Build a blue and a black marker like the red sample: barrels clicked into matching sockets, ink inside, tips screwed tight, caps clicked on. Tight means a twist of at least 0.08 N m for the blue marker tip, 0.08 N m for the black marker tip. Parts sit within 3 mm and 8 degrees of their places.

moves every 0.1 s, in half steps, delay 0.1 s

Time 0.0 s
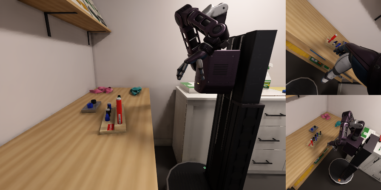C515 R555515398500600500400500508081t513490603i518589604m503590605r489590602l476588586e559441453

hold
R500494500
R500480500e500482500
R500462500e500464500
R500450500e500450500
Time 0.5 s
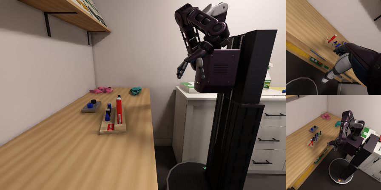C515 R555513398500600500400500508081t513490603i518589604m503590605r489590602l476588586e559440453

R500450500e500450500
R500458500e500452498
R500474500e499468496
hold
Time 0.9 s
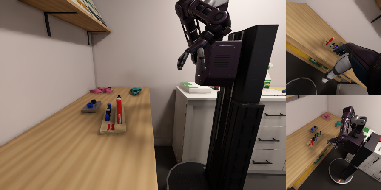C515 R555504398500600500400500509081t513490603i518589604m503590605r489590602l476588586e559430453

hold
hold
hold
hold
B500500503
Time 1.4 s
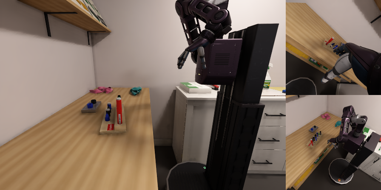C515 R555503398500600500400500508081t513490603i518589604m503590605r489590602l476588586e559429453

B500499509
B500499519
B500498529
B500497539
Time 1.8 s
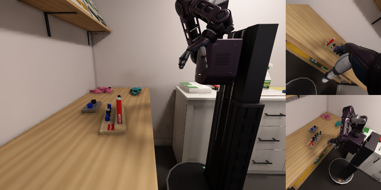C515 R557503396500600500400500505081t513490603i518589604m503590605r489590602l476588586e558429452

B500496548
R500500500 B500496556
B501496563
B501495569
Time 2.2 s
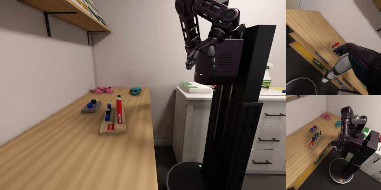C515 R564503390500600500400500490081t513490603i518589604m503590605r489590602l476588586e557429446

B501495575
B500495578
B500495581
B500494582
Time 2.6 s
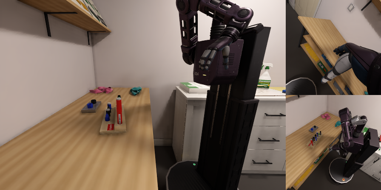C515 R575503383500600500405500468081t513490603i518589604m503590605r489590602l476588586e556429436

B501494583
B501494584
B501494580
B500494578
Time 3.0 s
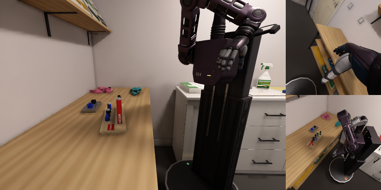C515 R589503379500600500416500446081t513490603i518589604m503590605r489590602l476588586e558429426

B500495573
B500496567
B501496561
B501496554
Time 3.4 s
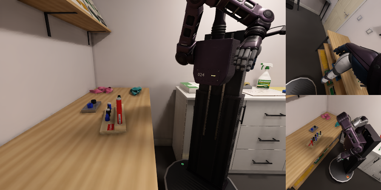C515 R603503378500600500429500430081t513490603i518589604m503590605r489590602l476588586e562429417

B500497545
B500497537
B500498527
B500499518
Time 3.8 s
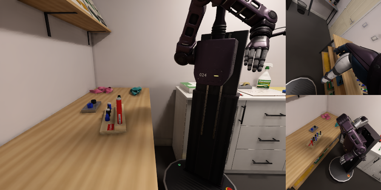C515 R610503379500600500438500421081t513490603i518589604m503590605r489590602l476588586e565429412

hold
hold
hold
hold
hold
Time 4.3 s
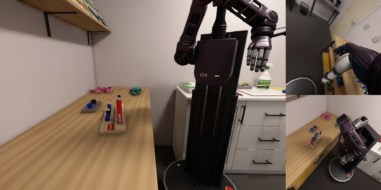C515 R611503379500600500440500420081t513490603i518589604m503590605r489590602l476588586e566429411

Rr500495501l500499500
Ri501500500m501500500r500472498l501485506
Ri502500500m502500500r501448478l504459500
Rr502453460l506447479
Rr501474458l504463462
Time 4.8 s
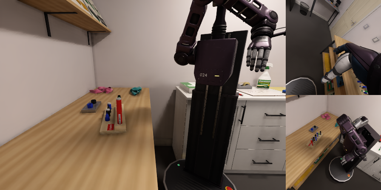C515 R611503379500600500440500420081t513490603i519589604m504590605r491560599l478570592e566429411

Rr501493477l501486466
Rl501499484
Rr500500496l501500495
Rl501500497
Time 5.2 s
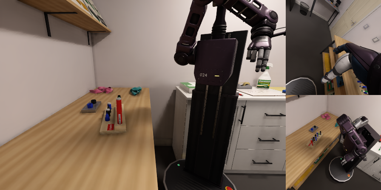C515 R611503379500600500440500420081t513489603i520589604m505590605r492533559l482533553e566429411

R502500501501500498500r500500498l500500498
R505500505504500493500r500500499
R508500508509502484500l500500499
R509500512511502477500
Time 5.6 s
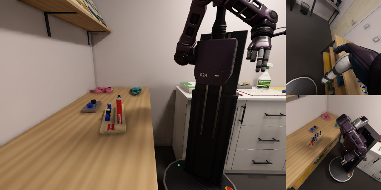C515 R612503379502600501440502420081t513489603i520589604m505590605r492533556l482532551e566429411

R512498516516504472500
R517494519521504464500
R519490522523506458500
R520484524528508451500
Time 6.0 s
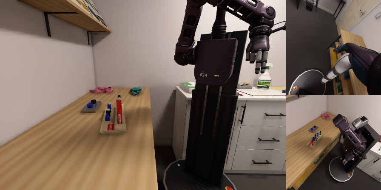C515 R615503383520597511440521423081t513489603i520589604m505590605r492533556l482533550e558431408

R520478526531510446500
R520470526535512439500
R518460523536514434500
R510450518541516429500
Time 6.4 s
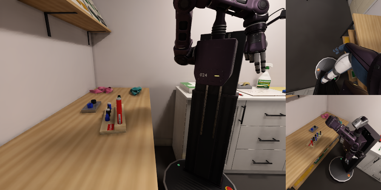C515 R620498388554580526449555434081t513489603i520589604m505590605r492533556l482533550e543438404

R501440512545520426500
R491434504548524423500
R478426493551528418500
R461424480552530416500
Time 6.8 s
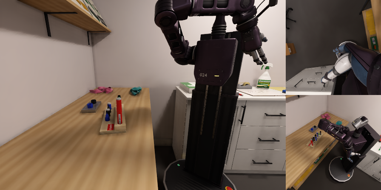C515 R622486391587537533478589460081t513489603i520589604m505590605r492533556l482533550e524454402

R441428468554534416500
R422436456559538417500e415632548
R403448446563540416500e424640563
R385466436565542417500e436644576
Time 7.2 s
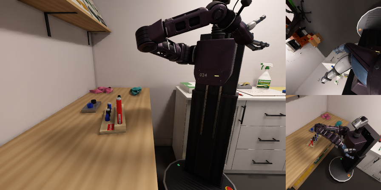C515 R611470385596474513527596494081t513489603i520589604m505590605r492533556l482533550e505479407

R367488430567546417500e447642592
R352514429570550420500
R338542431574552421500
R323572436582554421500
